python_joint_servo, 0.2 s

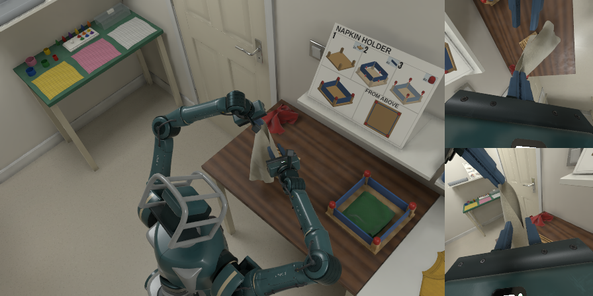R joints 138 40 -120 112 -28 4 -28, 483 14 1147, 46 86 -20, 88 -47 0, 28. L joints 144 18 -104 69 -65 95 103, 499 101 1222, 46 1 -89, -73 57 -37, 2. Torso joints 264. Base. Camera -168 -657 2369, 33 53 -78, 73 -67 -14
right.servo_j([2.417, 0.697, -2.095, 1.954, -0.488, 0.077, -0.484])
right.gripper.move(0.028)
left.servo_j([2.514, 0.320, -1.815, 1.196, -1.135, 1.665, 1.803])
left.gripper.move(0.002)
torso.move(0.264)
base.move(0.000, 0.000, 0.000)

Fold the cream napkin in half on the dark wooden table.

right.servo_j([2.409, 0.645, -2.087, 1.901, -0.478, 0.082, -0.471])
right.gripper.move(0.025)
left.gripper.move(0.000)
